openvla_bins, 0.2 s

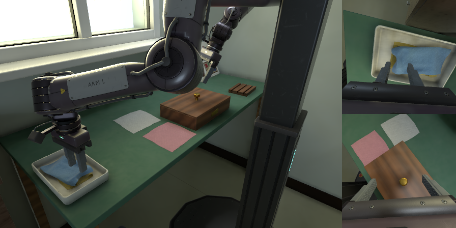R 124 -167 993, -44 86 27, -32 -43 85, 110. L -275 148 655, 0 89 45, -84 -24 48, 40. Base. Camera 482, 0 -89 -45

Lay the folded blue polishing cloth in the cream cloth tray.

128 128 128 128 128 128 255 128 128 128 128 128 128 93 128 128 128
